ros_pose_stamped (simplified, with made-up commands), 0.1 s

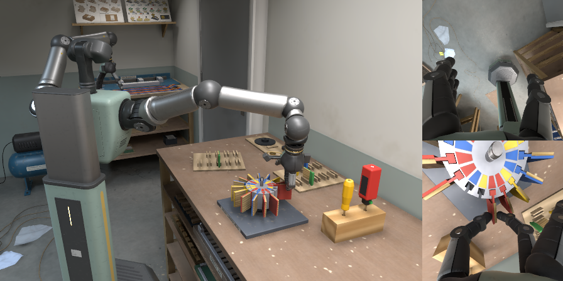R -67 -826 118, 24 6 -97, 94 24 25, 7, tips 0 -10 145, 23 104 128, 0 14 147, -23 104 128. L 605 235 278, 1 0 -100, 0 -100 0, 126, tips 0 76 145, 23 -74 147, 0 -74 147, -23 -74 147. Base. Camera -1155 -841 678, 91 24 -35, 25 -97 -1
right_pose: {position: {x: -0.0666, y: -0.8257, z: 0.1180}, orientation: {x: 0.609, y: 0.783, z: 0.100, w: 0.076}}
right_gripper: {position: 0.0065}
right_thumb: {thumb_x: 0.0000, thumb_y: -0.0103, thumb_z: 0.1445}
right_index: {index_x: 0.0230, index_y: 0.1038, index_z: 0.1280}
right_middle: {middle_x: 0.0000, middle_y: 0.0139, middle_z: 0.1474}
right_ring: {ring_x: -0.0230, ring_y: 0.1038, ring_z: 0.1280}
left_pose: {position: {x: 0.6050, y: 0.2345, z: 0.2777}, orientation: {x: -1.000, y: 0.000, z: -0.003, w: 0.001}}
left_gripper: {position: 0.1261}
left_thumb: {thumb_x: 0.0000, thumb_y: 0.0757, thumb_z: 0.1449}
left_index: {index_x: 0.0230, index_y: -0.0741, index_z: 0.1465}
left_middle: {middle_x: 0.0000, middle_y: -0.0741, middle_z: 0.1465}
left_ring: {ring_x: -0.0230, ring_y: -0.0741, ring_z: 0.1465}
base: {forward: 0.0000, left: 0.0000, turn_left: 0.000}

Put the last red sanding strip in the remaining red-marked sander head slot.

right_pose: {position: {x: -0.0569, y: -0.8259, z: 0.1358}, orientation: {x: 0.590, y: 0.797, z: 0.102, w: 0.073}}
right_gripper: {position: 0.0125}
right_thumb: {thumb_x: 0.0000, thumb_y: -0.0144, thumb_z: 0.1445}
right_index: {index_x: 0.0230, index_y: 0.1034, index_z: 0.1284}
right_middle: {middle_x: 0.0000, middle_y: 0.0174, middle_z: 0.1473}
right_ring: {ring_x: -0.0230, ring_y: 0.1034, ring_z: 0.1284}
left_pose: {position: {x: 0.6052, y: 0.2348, z: 0.2776}, orientation: {x: -1.000, y: 0.000, z: -0.003, w: 0.000}}
